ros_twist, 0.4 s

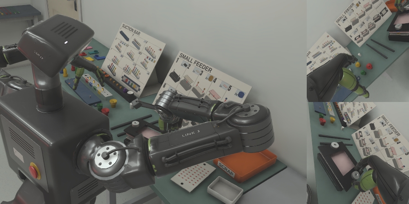R 397 -86 910, 0 0 -100, 87 49 0, 33, tips 15 22 125, 24 70 125, 6 70 125, -10 40 66, -21 39 60. L 384 331 961, 1 0 -100, -91 42 0, 96, tips 15 12 123, 21 -106 124, 4 -106 125, -13 -107 122, -28 -104 102. Base. Camera -315 -624 1563, 66 56 -50, 67 -74 5

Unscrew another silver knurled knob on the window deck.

right_twist: {linear: {x: 0.001, y: 0.002, z: -0.002}, angular: {x: 0.01, y: 0.00, z: -1.96}}
right_gripper: {position: 0.033}
right_thumb: {thumb_x: 0.000, thumb_y: 0.000, thumb_z: 0.000}
right_index: {index_x: 0.000, index_y: 0.000, index_z: 0.000}
right_middle: {middle_x: 0.000, middle_y: 0.000, middle_z: 0.000}
right_ring: {ring_x: 0.000, ring_y: 0.000, ring_z: 0.000}
right_little: {little_x: 0.000, little_y: 0.000, little_z: 0.000}
left_twist: {linear: {x: 0.000, y: 0.002, z: -0.001}, angular: {x: 0.00, y: 0.00, z: 0.00}}
left_gripper: {position: 0.096}
left_thumb: {thumb_x: 0.000, thumb_y: 0.000, thumb_z: 0.000}
left_index: {index_x: 0.000, index_y: 0.000, index_z: 0.000}
left_middle: {middle_x: 0.000, middle_y: 0.000, middle_z: 0.000}
left_ring: {ring_x: 0.000, ring_y: 0.000, ring_z: 0.000}
left_little: {little_x: 0.000, little_y: 0.000, little_z: 0.000}
cmd_vel: {linear: {x: 0.000, y: 0.000}, angular: {z: 0.000}}
